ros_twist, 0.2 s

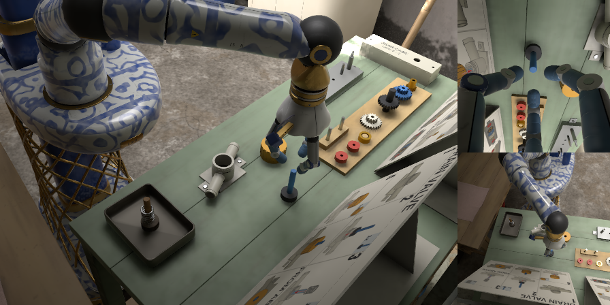R 574 204 113, 0 2 -100, -95 30 0, 31, tips 0 -24 147, 20 12 147, -20 11 146. Camera 937 -275 717, -53 46 -71, 63 78 3

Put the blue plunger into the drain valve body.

twist: {linear: {x: 0.001, y: 0.004, z: -0.004}, angular: {x: 0.01, y: 0.03, z: 0.01}}
gripper: {position: 0.031}
thumb: {thumb_x: 0.000, thumb_y: 0.000, thumb_z: 0.000}
index: {index_x: 0.000, index_y: 0.000, index_z: 0.000}
middle: {middle_x: 0.000, middle_y: 0.000, middle_z: 0.000}
